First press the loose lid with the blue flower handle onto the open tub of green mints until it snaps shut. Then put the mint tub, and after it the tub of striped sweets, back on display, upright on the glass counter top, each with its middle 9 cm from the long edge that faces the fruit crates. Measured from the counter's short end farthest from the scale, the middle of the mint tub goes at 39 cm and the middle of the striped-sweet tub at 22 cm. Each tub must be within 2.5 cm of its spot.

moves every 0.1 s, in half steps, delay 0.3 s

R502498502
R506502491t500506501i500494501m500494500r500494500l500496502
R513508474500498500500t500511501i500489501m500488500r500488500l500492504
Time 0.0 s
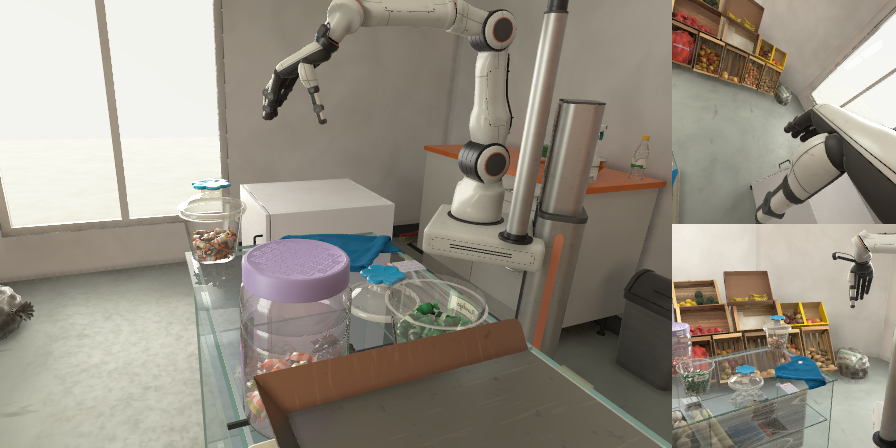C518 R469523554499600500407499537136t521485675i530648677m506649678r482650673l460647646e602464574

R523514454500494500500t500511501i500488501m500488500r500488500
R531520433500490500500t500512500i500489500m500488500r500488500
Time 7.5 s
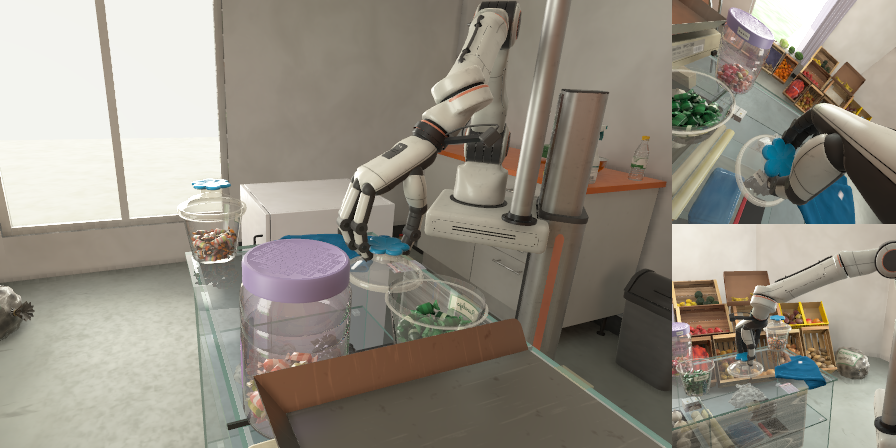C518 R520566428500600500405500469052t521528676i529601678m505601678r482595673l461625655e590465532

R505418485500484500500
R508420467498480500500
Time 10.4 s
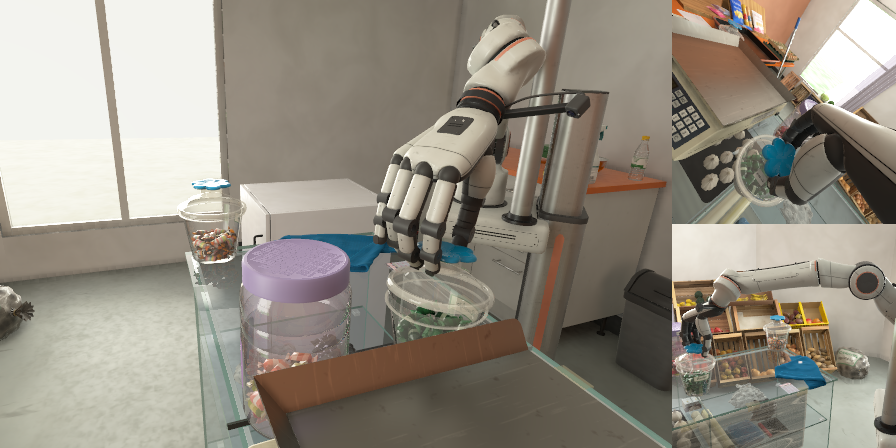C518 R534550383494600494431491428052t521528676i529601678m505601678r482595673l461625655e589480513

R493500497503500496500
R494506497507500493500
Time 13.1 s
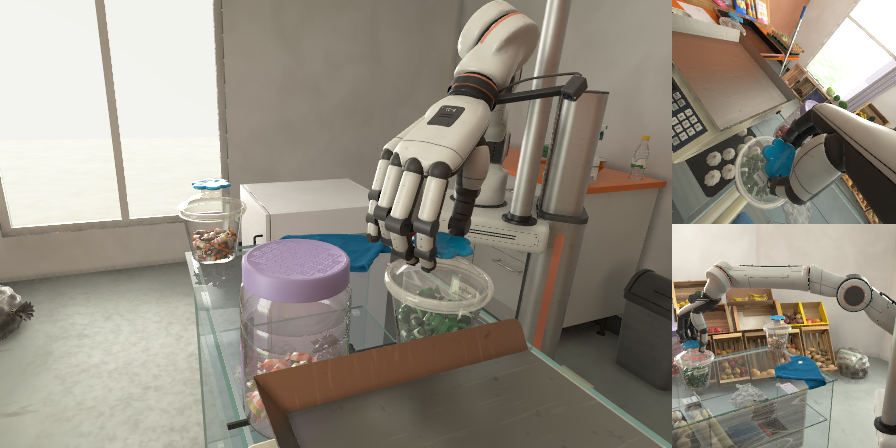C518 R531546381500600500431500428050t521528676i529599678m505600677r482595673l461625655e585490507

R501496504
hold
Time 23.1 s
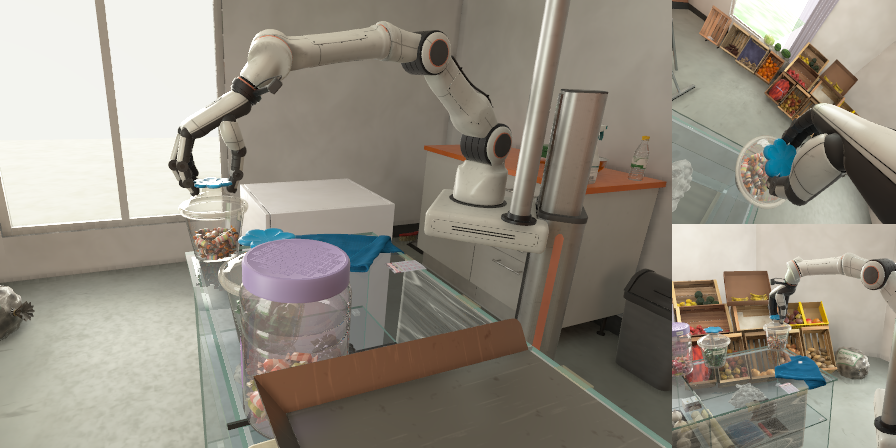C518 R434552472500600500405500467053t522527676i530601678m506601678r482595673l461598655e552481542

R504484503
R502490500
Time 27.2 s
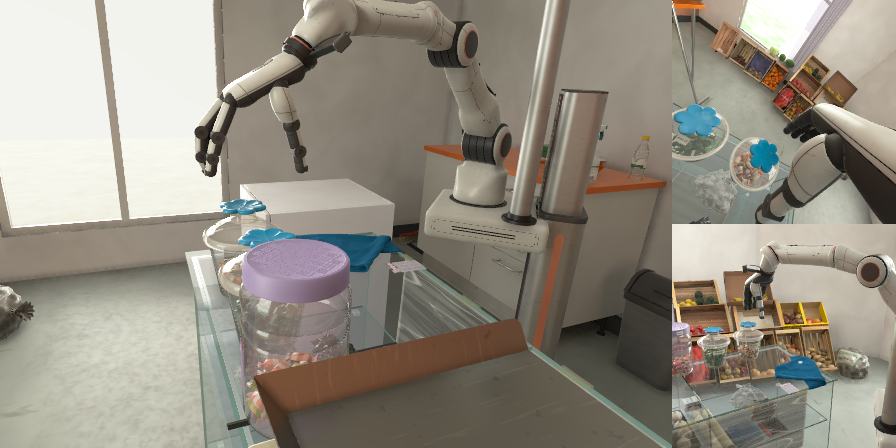C518 R464533443498600499406498467136t521485675i530646677m506648678r482649673l461644648e566477531

R547472542
R531480528
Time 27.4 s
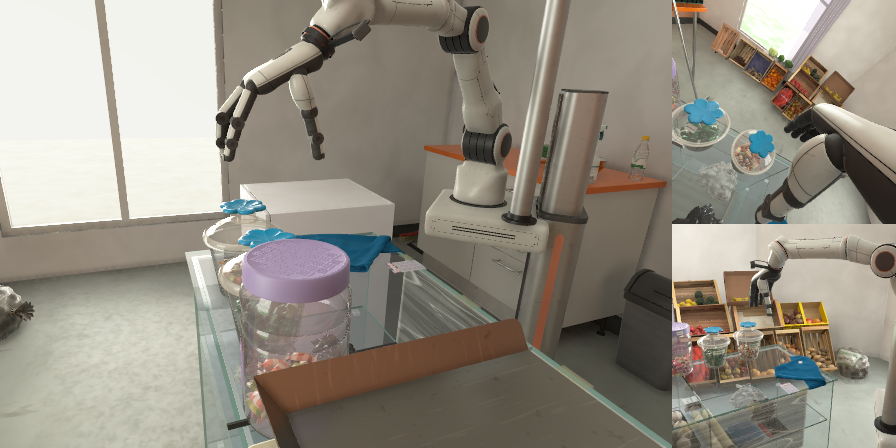C518 R472528449498600499406497467136t521484675i530649677m506649678r482650673l460647646e573468539

R515490515
hold
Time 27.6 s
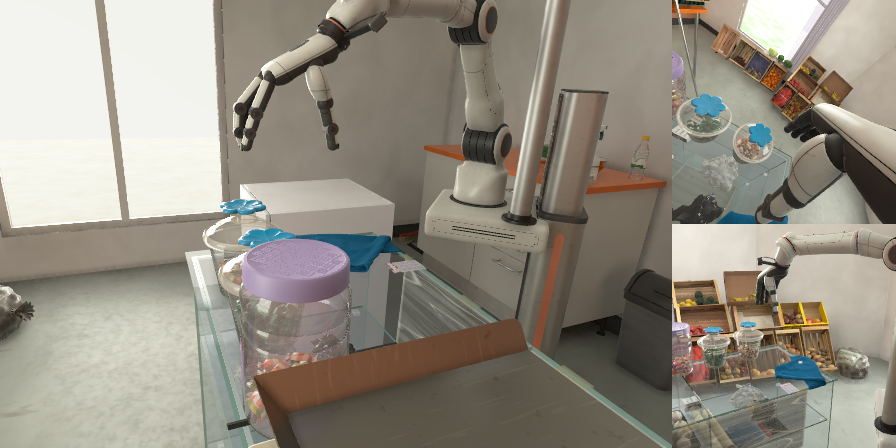C518 R478524455498600499406497467136t521484675i530649677m506649678r482650673l460647646e579462545

hold
hold
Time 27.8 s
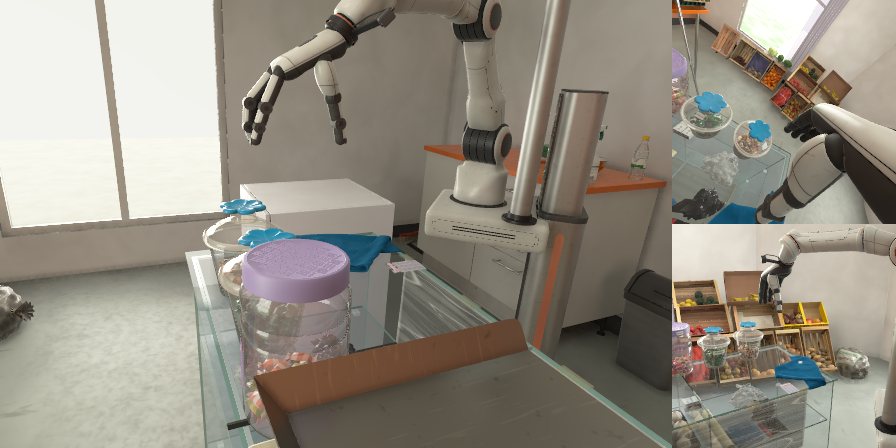C518 R481523457498600499406498467136t521484675i530649677m506649678r482650673l460647646e583459548

hold
R501498504
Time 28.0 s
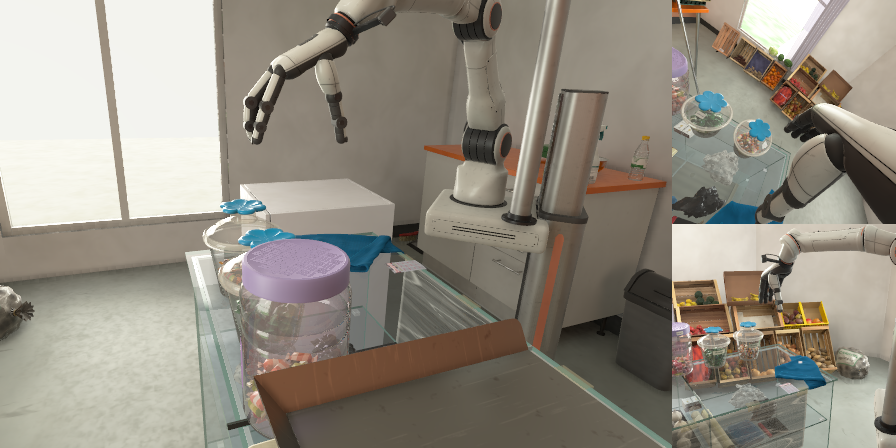C518 R481522457498600499406498467136t521484675i530649677m506649678r482650673l460647646e583459549

hold
hold
hold
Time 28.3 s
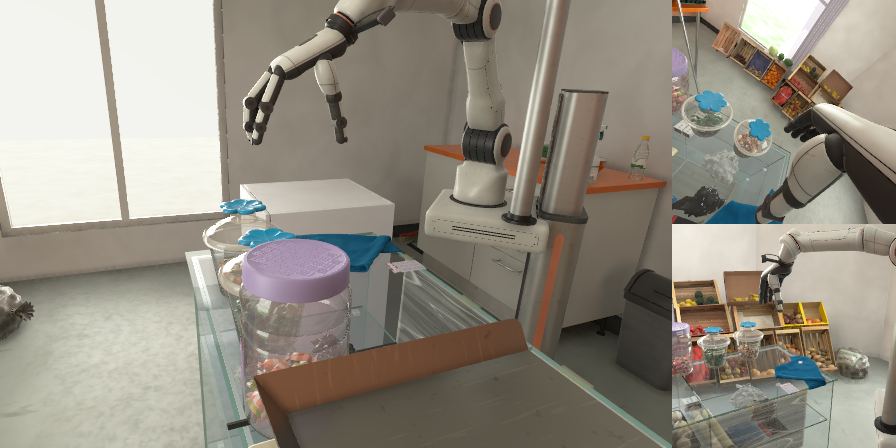C518 R481523457499600500406499467136t521484675i530649677m506649678r482650673l460647646e583459548

hold
hold
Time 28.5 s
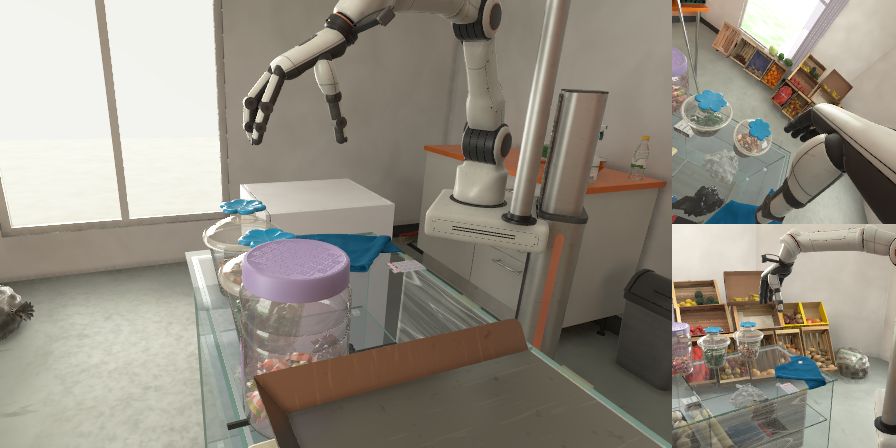C518 R480523458499600500406499467136t521484675i530649677m506649678r482650673l460647646e583459548

hold
hold
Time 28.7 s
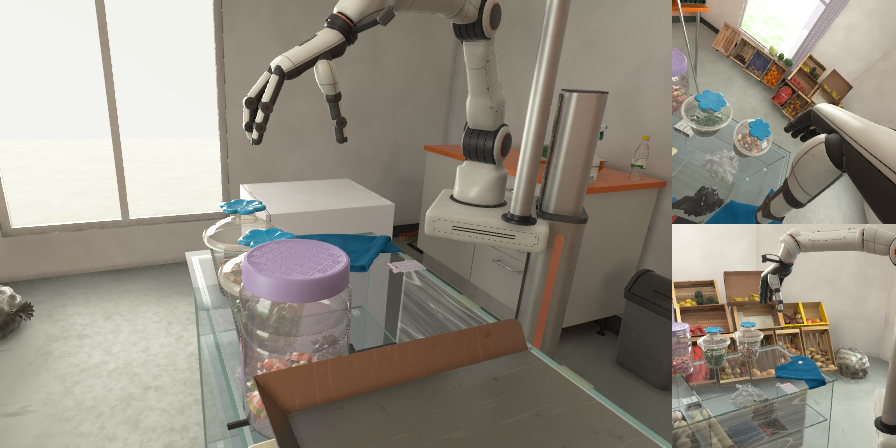C518 R480523458499600500406499467136t521484675i530649677m506649678r482650673l460647646e583459548

hold
hold
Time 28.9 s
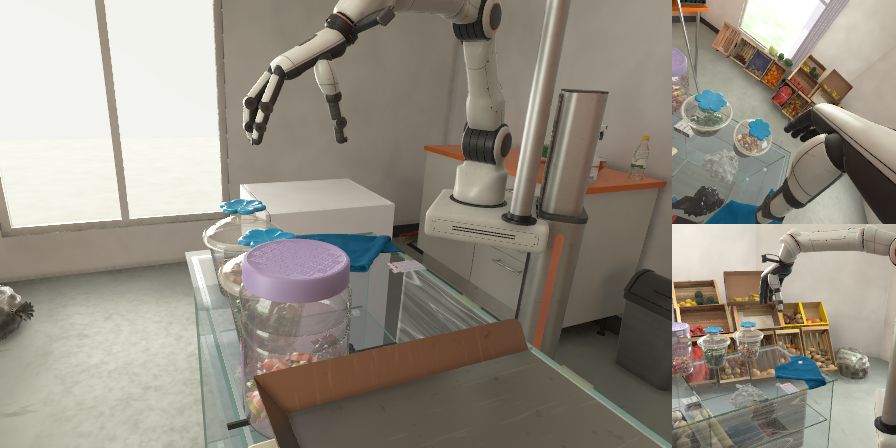C518 R480523458499600500406499467136t521484675i530649677m506649678r482650673l460647646e583459548

hold
hold
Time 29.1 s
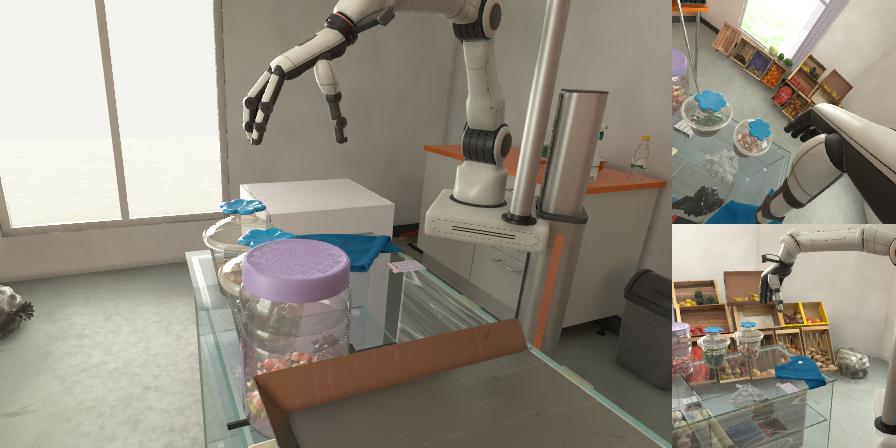C518 R480523458499600500406499467136t521484675i530649677m506649678r482650673l460647646e583459548

hold
hold
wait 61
done
